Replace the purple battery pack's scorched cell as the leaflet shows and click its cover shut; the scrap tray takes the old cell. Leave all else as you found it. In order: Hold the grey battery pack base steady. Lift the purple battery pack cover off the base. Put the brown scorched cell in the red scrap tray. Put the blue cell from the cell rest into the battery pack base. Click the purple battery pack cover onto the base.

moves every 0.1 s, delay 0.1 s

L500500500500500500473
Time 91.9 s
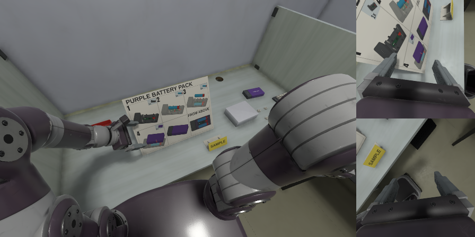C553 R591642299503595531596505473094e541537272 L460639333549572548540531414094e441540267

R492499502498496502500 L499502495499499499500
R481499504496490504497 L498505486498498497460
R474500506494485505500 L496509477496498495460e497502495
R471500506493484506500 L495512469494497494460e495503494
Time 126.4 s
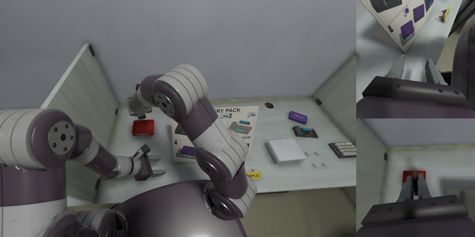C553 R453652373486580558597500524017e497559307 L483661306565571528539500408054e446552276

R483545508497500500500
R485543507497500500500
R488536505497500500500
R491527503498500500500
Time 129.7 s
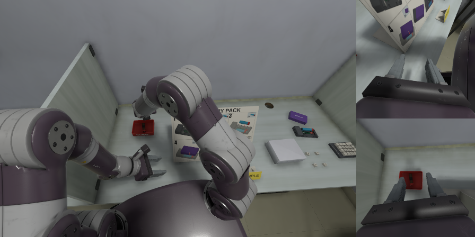C553 R462644371484577561597501525055e509549299 L483661306565571527539500408054e446552277

R529456481504500500500
R530457480504500500500
R532459479504500500500
R532462478503500500500
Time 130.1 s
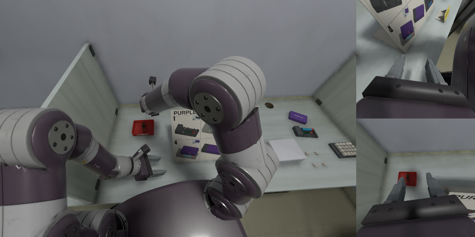C553 R474625363482573566597500526055e525539284 L483661306565571527539500408054e446552277

R527469481502500500500
R521478485502500500500
R511488492
R504496497
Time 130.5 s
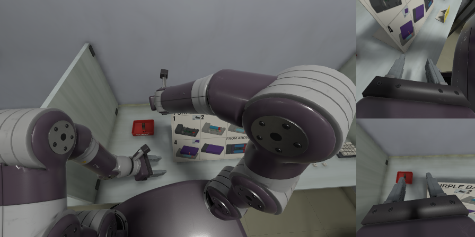C553 R484614356481570568597500526055e536536273 L483661306565571527539500408054e445552277

hold
hold
hold
B494499500
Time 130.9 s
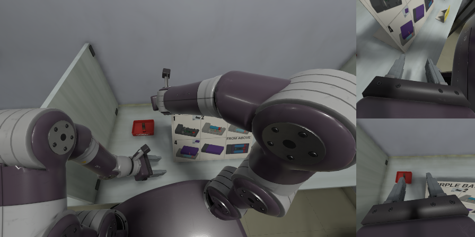C553 R485614356482571568597500526055e536536273 L483661306565571527539500408054e446552277

B484498499
R501498497 B473497497
B463496496
B453494496
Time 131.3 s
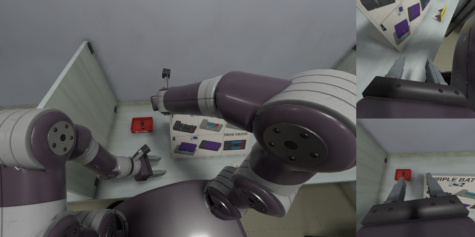C553 R485614355482571568597500526055e537536272 L483661305565571527539500408054e446552275

B445493496
B440493495
B437493494
B434492494
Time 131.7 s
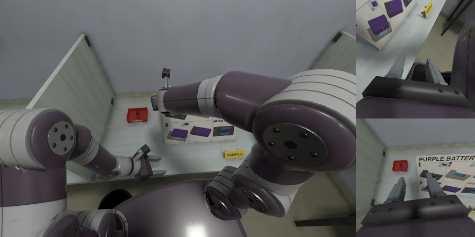C553 R485613356482571568597500526055e536536273 L483661306565571527539500408054e445552277

B433492495
B436493495
B439493495
B445494495
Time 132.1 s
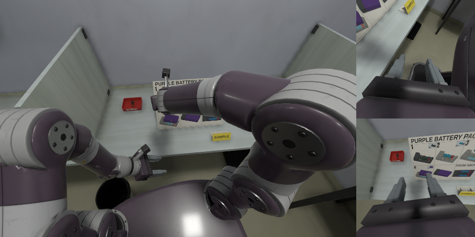C553 R485613356482571568597500526055e536536274 L483661306565571528539500408054e445552277

B453495496
B462495497
B473496497
B484498498
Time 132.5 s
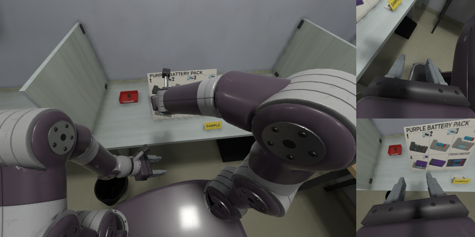C553 R484613356482571569597500526055e535536275 L483661307565571528539500408054e445552278

B494501500
B499506501
B500515502
B499526503
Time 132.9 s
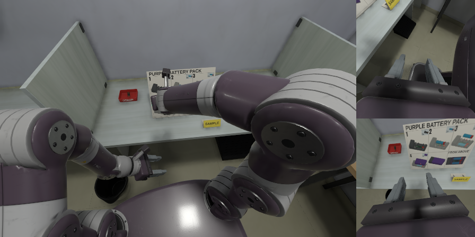C553 R484614355482571568597500526055e535536272 L482661306565571527539500408054e444552276

B498536504
B498544505
B497551507
B497558508
